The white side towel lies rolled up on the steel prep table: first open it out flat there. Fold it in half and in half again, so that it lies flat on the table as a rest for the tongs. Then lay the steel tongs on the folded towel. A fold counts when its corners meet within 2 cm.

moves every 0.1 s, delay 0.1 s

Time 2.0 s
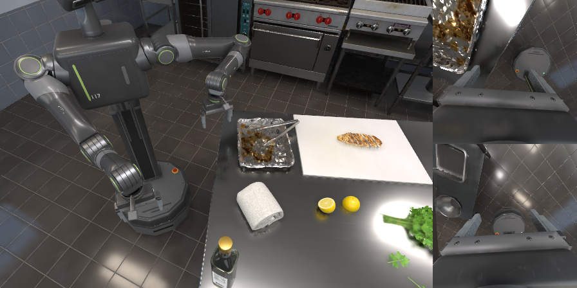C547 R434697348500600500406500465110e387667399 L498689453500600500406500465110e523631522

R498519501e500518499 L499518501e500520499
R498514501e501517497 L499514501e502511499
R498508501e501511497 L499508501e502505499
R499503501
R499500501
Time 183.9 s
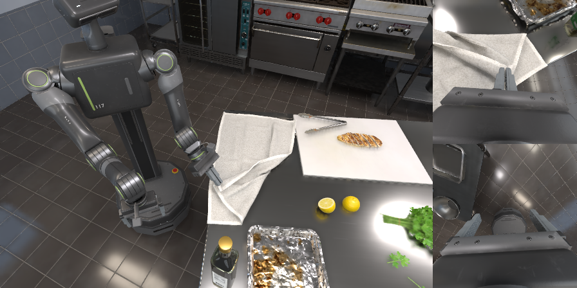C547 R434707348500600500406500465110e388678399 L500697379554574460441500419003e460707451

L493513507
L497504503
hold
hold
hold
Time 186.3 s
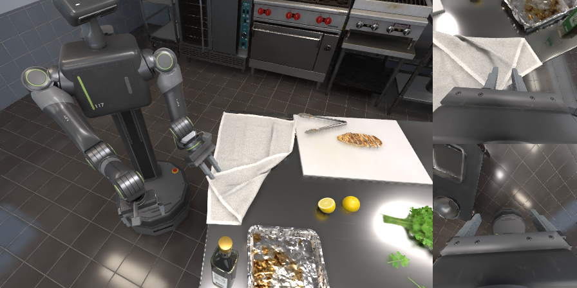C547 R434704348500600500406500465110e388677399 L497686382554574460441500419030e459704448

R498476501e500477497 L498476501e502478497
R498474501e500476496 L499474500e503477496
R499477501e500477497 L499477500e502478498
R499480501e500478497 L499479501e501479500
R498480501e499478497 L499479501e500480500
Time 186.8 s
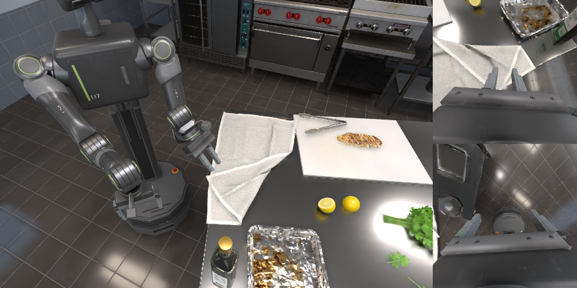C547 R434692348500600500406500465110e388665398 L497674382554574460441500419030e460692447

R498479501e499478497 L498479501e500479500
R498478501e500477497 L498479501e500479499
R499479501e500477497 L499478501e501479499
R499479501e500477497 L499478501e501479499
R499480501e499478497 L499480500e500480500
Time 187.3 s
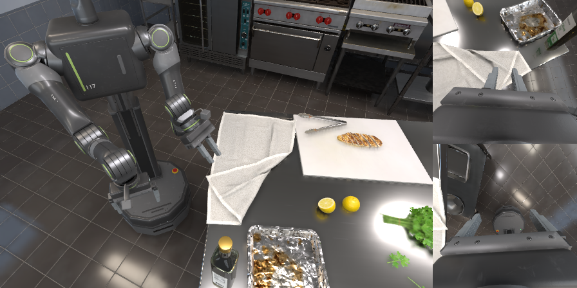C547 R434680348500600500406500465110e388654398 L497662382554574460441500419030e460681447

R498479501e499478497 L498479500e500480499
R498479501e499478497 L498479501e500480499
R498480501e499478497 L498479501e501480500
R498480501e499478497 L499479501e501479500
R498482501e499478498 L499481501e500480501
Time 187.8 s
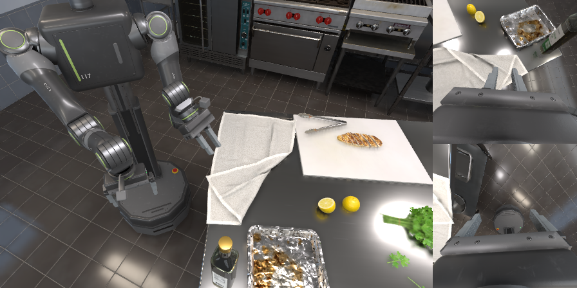C547 R434669348500600500406500465110e388643398 L497651382554574460441500419030e460670447

R499486501e499481499 L498487501e498483504
R499493501e499488498 L498493501e498491502
hold
R498499501
hold
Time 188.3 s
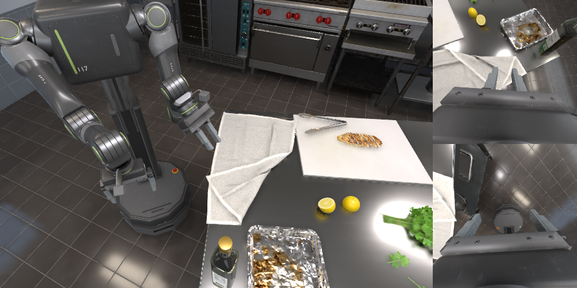C547 R434665349500600500406500465110e388636399 L497647382554574460441500419030e459663448

hold
L501500503500501500500
L514508513503507502500
L529517525507512505500
L536522532509515506500
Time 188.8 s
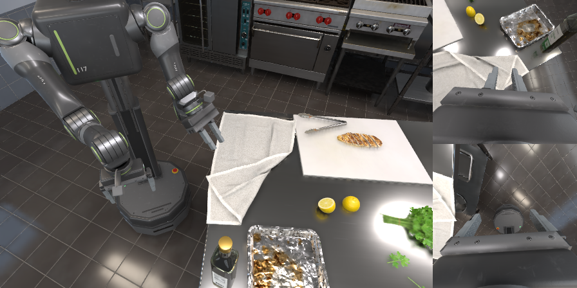C547 R434665348500600500406500465110e388636399 L501649385549577459435501424030e466663452

L537523533509516507500
L535522533509515507500
L533521532508515507500
L532520531508515507500
R497499500 L533520532509515506500
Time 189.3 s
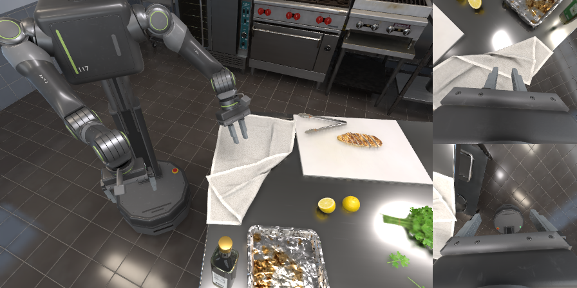C547 R434664349500600500406500465110e388636399 L522662403528588462416503446030e504650485

L534520532509516506500
L535519533508516506500
L536518533509515504500
R498499501 L536518534509515502500
L536517534509515501500
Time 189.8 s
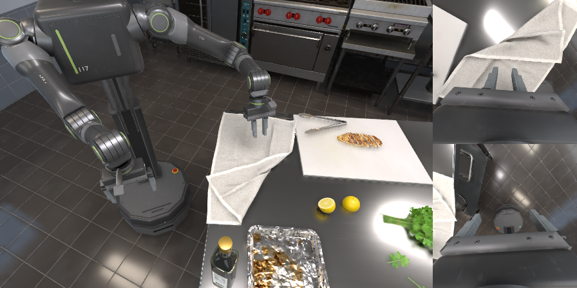C547 R434664349500600500406500465110e387636399 L542674421509596473404501473030e517631505

L537516534510515500500
L537516534510515500500
L537516534510515500500
L537516535510515500500
L537516534510515500500
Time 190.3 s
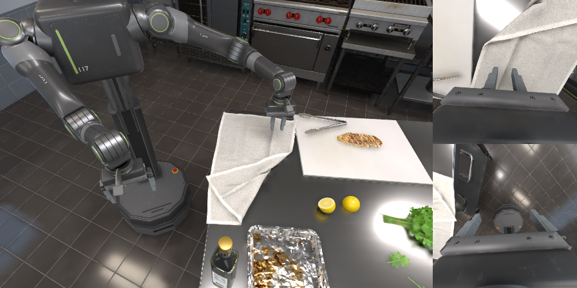C547 R434664348500600500406500465110e387636399 L564684439501599490400502502030e519626506

L533517531508514500500
L528518528507512499500
L524520526506511498500
L520520523505509498500
L510512514503505498500
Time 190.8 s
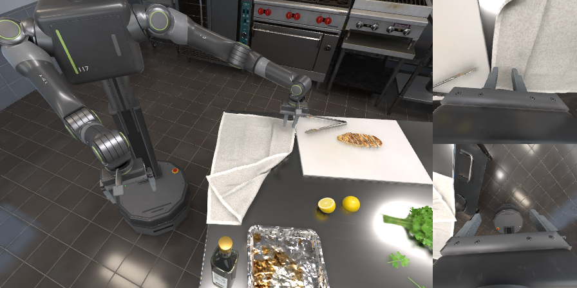C547 R434664348500600500406500465110e387636399 L581695455500600503403500525030e520627496

L501503504
hold
hold
L498499501
hold
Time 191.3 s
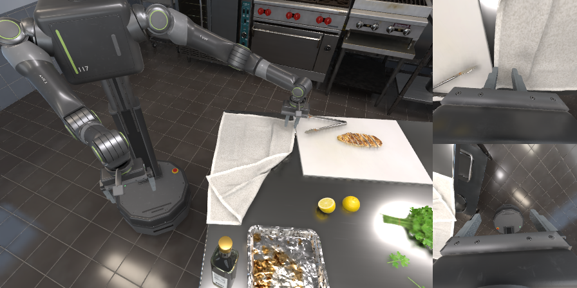C547 R434664348500600500406500465110e387636399 L583697458502600505404500528030e520628494

L497504497
L496513492
L495518489499500501500
L495518491
L497516495
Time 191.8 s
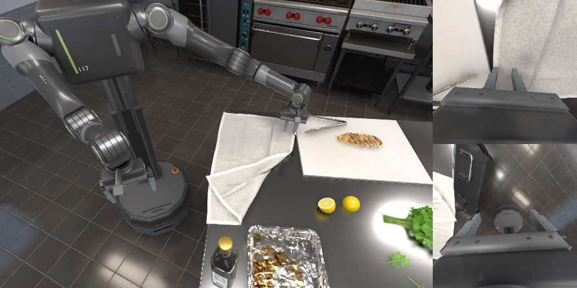C547 R434664348500600500406500465110e387636399 L582703454500600504404499528030e519630488

L497515498
L497510500
hold
L496502502500500500490
L497502502500500500490
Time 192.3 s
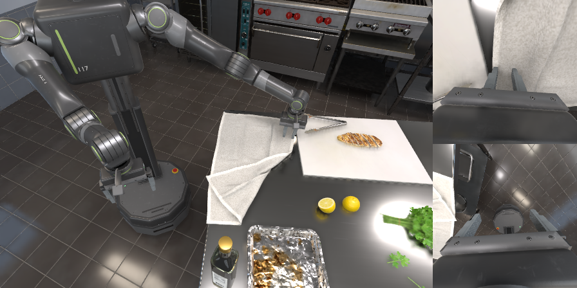C547 R434664349500600500406500465110e387636399 L582709453501600504404500528030e518631480

L497501501500500500490
hold
L497501502500500500490
L496501502500500500490
L496501502500500500491
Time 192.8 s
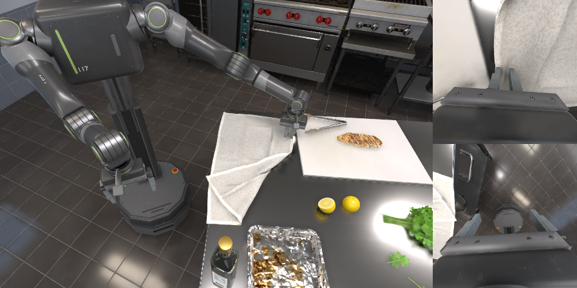C547 R434664348500600500406500465110e387636399 L583709452501600503404500528012e518631480

L496501502500500500495
hold
hold
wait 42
L493492503501499498500
L488482504501498496500
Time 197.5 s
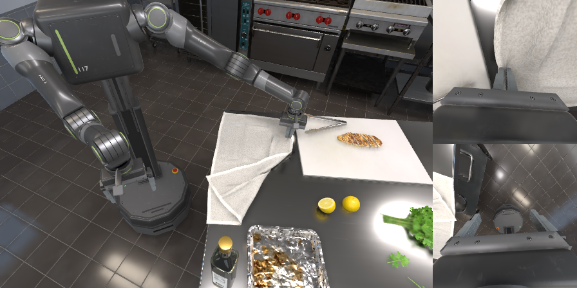C547 R434664348500600500406500465110e387636399 L582709452501600503404500528004e518631481

L485476504500498496500
L481471504501499495500
L477466504501498494500
L472465506502498493500
L467467508503498493500
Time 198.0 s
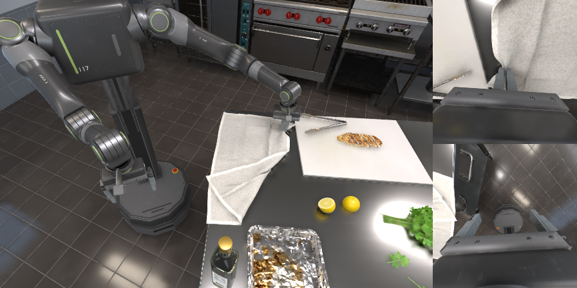C547 R434664349500600500406500465110e387636399 L574696454510599506404509525004e517631503

L463469510503498494500
L462471512504498494500
L461473513504498494500
L459476512504497494500
L457485513503497494500
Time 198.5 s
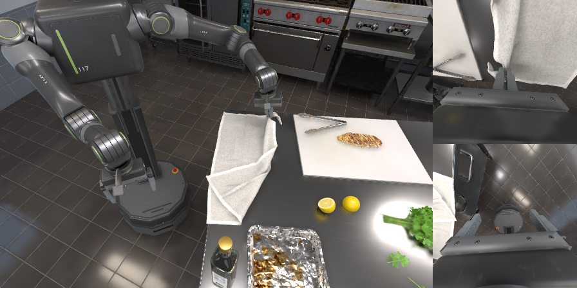C547 R434664348500600500406500465110e387636398 L555680459523596513405520523004e518618521

L456495514501497494500
L456504515500497495500
L457510516500497496500
L471509511
L489503504500499499500
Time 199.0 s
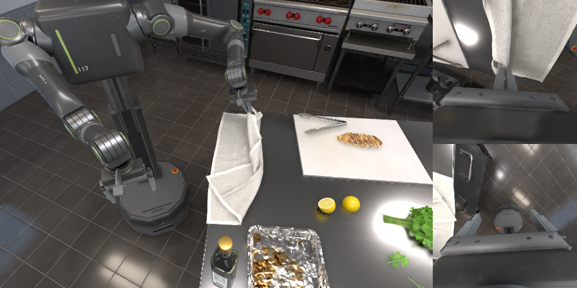C547 R434664348500600500406500465110e387636398 L532679466532593516406529519004e513620530

hold
hold
L499499501
hold
hold
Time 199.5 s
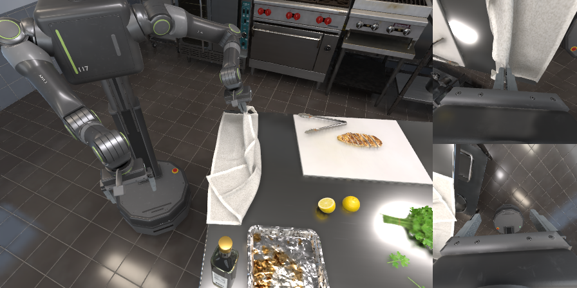C547 R434664348500600500406500465110e387636398 L529680467533593517406530518004e512623531

hold
hold
hold
hold
hold
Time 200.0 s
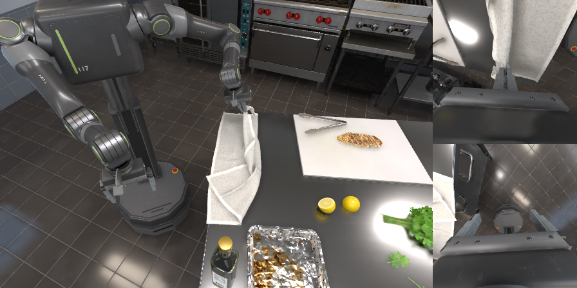C547 R434664348500600500406500465110e387636398 L529680467533593517406530518004e512622531

hold
hold
hold
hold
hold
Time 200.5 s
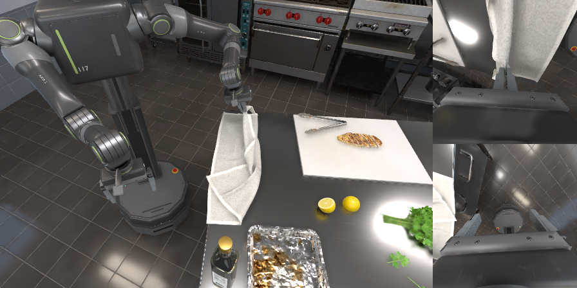C547 R434664348500600500406500465110e387636398 L529680467533593517406530518004e512622531

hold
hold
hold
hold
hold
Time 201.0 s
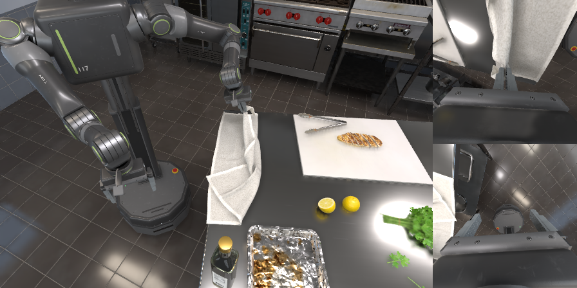C547 R434664348500600500406500465110e387636398 L529680467533593517406530518004e512622531

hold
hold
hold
L487510505498500498500
L477521509497501497500
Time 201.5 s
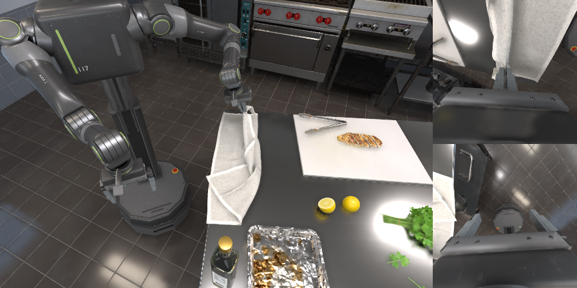C547 R434664348500600500406500465110e387636398 L529680467533593517406530518004e512622531

L473525511497500496500
L474525510497500496500
L477525508497500497500
L481524507498500497500
L484525506498501497500
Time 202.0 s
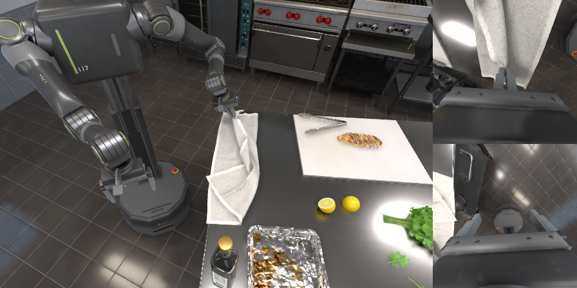C547 R434664349500600500406500465110e387636398 L517694472538592511408536516004e491642539

L486523505497501498528
L491513504
hold
L499500501
hold
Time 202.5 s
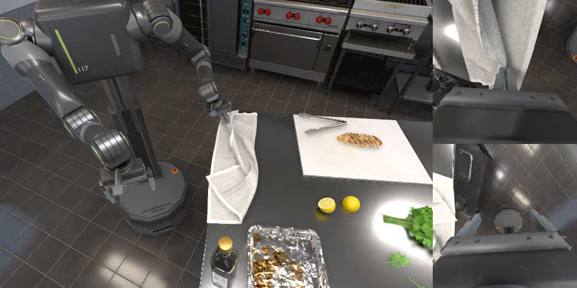C547 R434664349500600500406500465110e387636398 L511703474541591508410540516006e476650541

hold
L498497501
L499486501501499503500
L501474501503499507500
L503470501503499508500
